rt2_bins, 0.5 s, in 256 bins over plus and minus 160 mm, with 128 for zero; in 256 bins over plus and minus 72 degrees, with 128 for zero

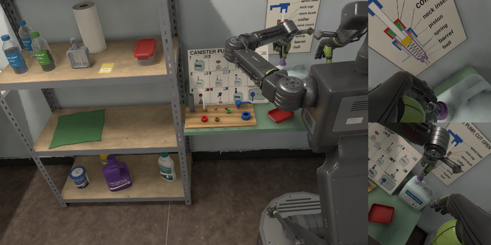R 281 2 1078, 0 0 -100, 100 0 0, 96, tips 15 -12 123, 21 106 124, 4 106 125, -13 107 122, -28 104 102. L 571 65 957, 0 -4 -100, -100 8 0, 12, tips 14 -33 124, 23 -59 125, 6 -61 125, -11 -42 56, -22 -42 51. Base. Camera -793 560 1742, 76 3 -65, -4 -100 -9

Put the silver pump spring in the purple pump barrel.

0 128 128 128 128 128 128 0 128 128 128 128 128 128 128 128 128 128 128 128 128 128 128 128 128 127 128 128 128 255 129 127 128 128 128 128 128 128 128 128 128 128 128 128 128 128 128 128
